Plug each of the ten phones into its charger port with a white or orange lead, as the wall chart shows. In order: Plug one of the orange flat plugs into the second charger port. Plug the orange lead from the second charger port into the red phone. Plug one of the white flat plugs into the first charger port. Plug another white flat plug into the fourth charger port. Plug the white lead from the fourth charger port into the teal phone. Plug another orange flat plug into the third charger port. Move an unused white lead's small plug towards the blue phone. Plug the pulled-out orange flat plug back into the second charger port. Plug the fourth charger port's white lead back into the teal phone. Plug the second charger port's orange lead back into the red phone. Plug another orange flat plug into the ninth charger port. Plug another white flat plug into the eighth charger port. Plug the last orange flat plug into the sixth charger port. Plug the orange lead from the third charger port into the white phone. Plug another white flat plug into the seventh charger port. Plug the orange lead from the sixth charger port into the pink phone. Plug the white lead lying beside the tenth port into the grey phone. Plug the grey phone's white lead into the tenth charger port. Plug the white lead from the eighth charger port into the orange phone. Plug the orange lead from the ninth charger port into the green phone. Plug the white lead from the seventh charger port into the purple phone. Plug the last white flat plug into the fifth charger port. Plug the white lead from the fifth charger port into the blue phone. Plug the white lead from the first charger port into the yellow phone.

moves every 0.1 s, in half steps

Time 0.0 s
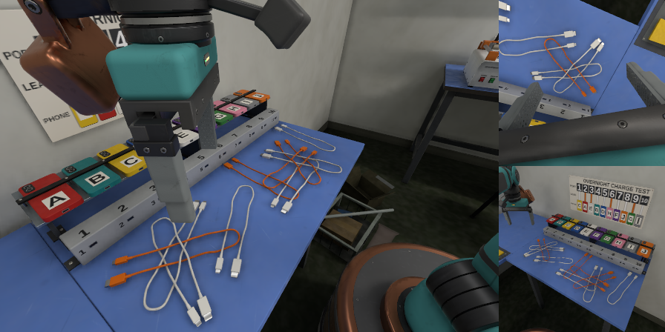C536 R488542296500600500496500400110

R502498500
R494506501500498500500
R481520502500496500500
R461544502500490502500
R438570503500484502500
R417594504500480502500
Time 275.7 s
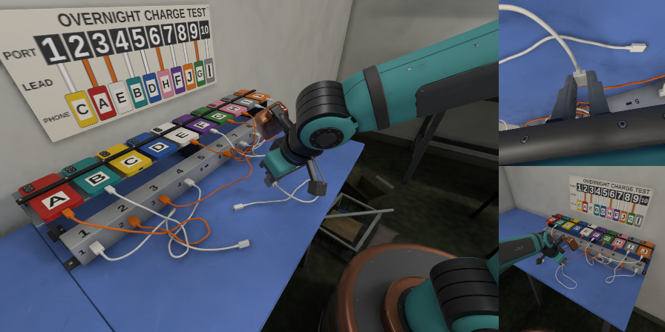C536 R514591352472588538420500441015

hold
hold
hold
hold
hold
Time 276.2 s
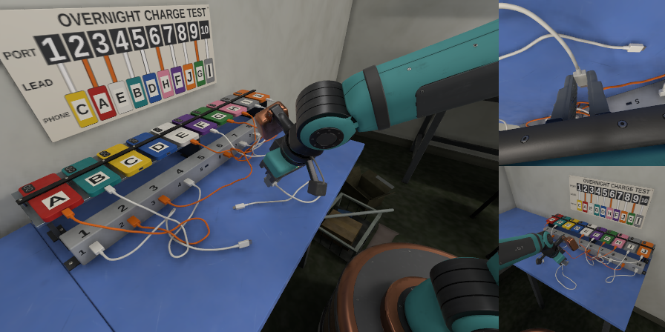C536 R514591352472588538420500441015

hold
hold
hold
hold
hold
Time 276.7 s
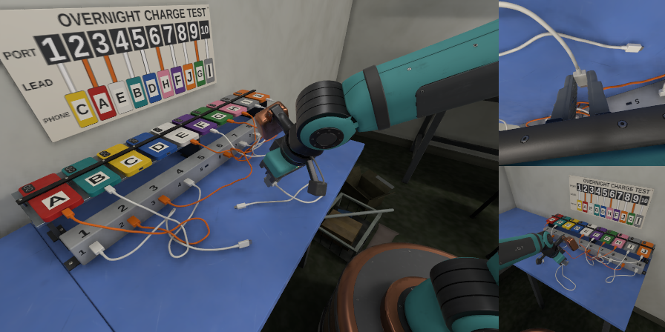C536 R514591352472588538420500441015

hold
hold
hold
hold
hold
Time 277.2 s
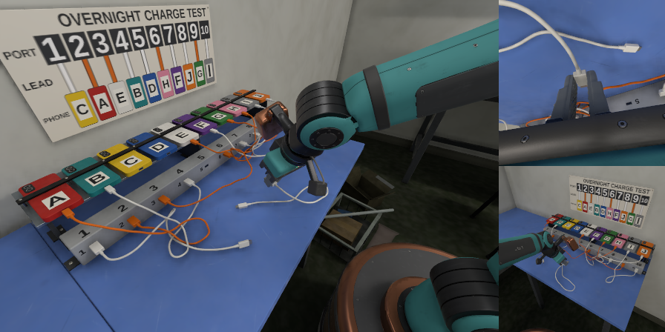C536 R514591352472588538420500441015

hold
R484492507500494500500
R464486515500486500500
R434478528502476500500
R412476538502470502500
R393478546502466502500
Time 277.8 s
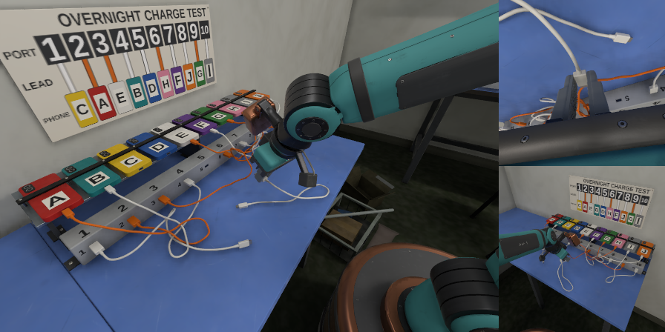C536 R507589355469588536426500433015

R384488550500466502500
R384502552500468502500
R386516552500472502500
R403532550502480502500
R423542544
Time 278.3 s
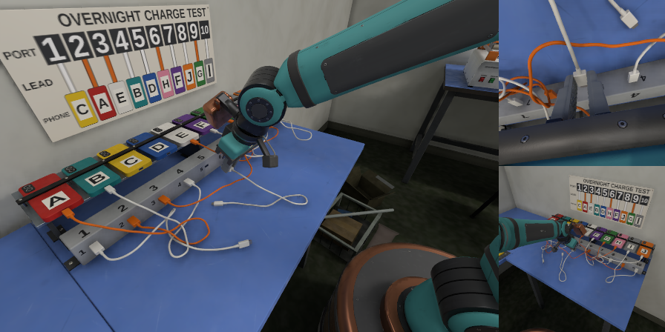C536 R485590365462588528440500420015

R445538537
R459526530
R475512519
hold
hold
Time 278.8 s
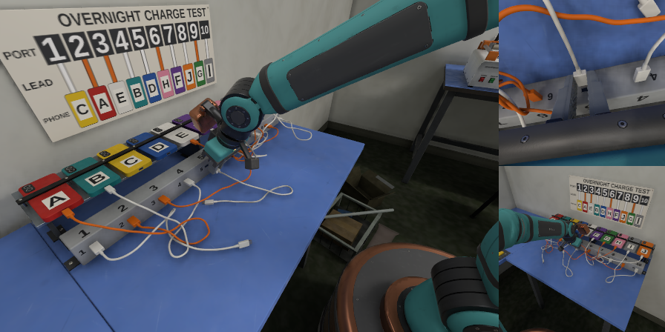C536 R477595370461588528442500418015

hold
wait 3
R500498498
hold
hold
R498496500
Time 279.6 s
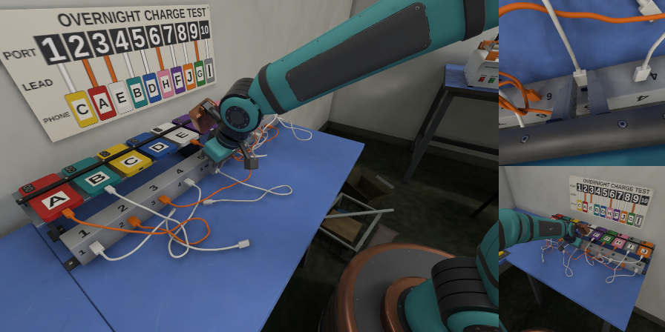C536 R477595370461588528442500418015

R496496501500500498500
R493496505
R490496506
R490496508
R490496508
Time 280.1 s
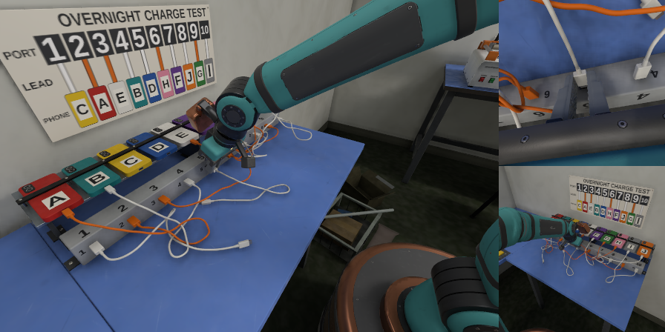C536 R475595371462588528442501418015

R488498508
R486498509
R484498509
R486498509500500502500
hold
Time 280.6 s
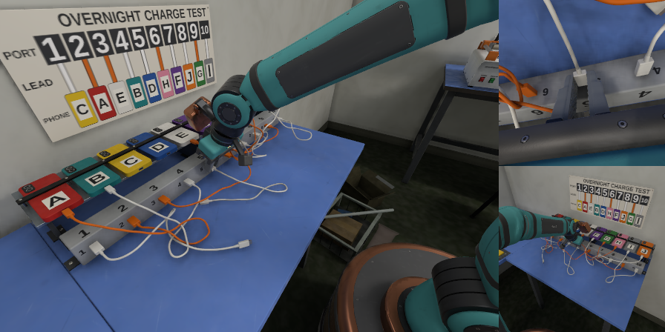C536 R474595372462588528442501419015

hold
hold
hold
R496498501502500502510
R496498499502500502506
